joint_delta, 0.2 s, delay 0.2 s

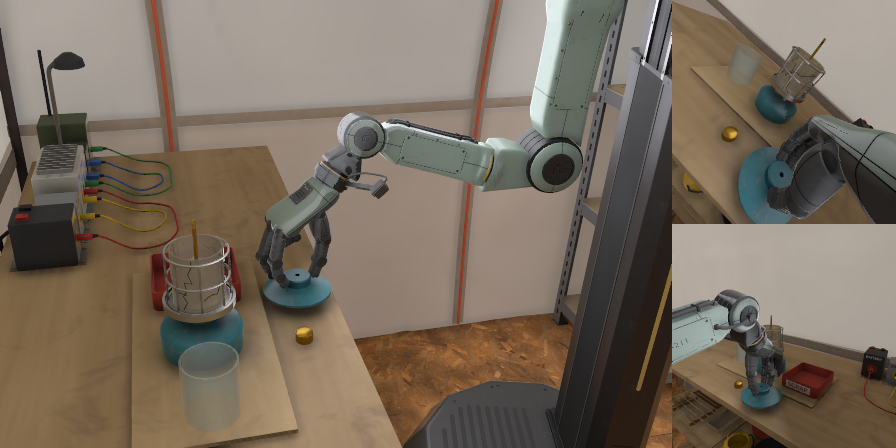R joints -11 -4 110 10 -70 -17, 518 141 57, 0 0 -100, 89 46 0, 40, tips 20 26 149, 31 86 150, 8 85 150, -13 51 67. Torso joints 655. Base. Camera 406 1183 698, 4 -89 -46, -100 -6 2

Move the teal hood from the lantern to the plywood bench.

R504495483504521492485t502512497i499494499m500494498r500499500 B500500500
